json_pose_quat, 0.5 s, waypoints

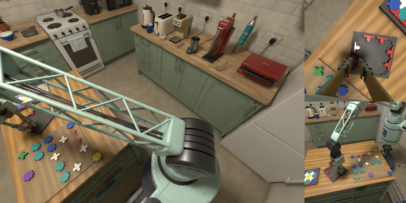R 857 546 54, 0 0 -100, 56 -83 0, 27. Base. Camera 33 160 821, 43 -40 -81, -68 -73 0
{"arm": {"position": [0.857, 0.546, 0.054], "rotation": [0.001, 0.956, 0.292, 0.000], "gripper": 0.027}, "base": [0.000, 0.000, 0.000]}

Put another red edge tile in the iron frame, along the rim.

{"arm": {"position": [0.857, 0.546, 0.040], "rotation": [0.005, 0.956, 0.292, -0.001], "gripper": 0.016}}
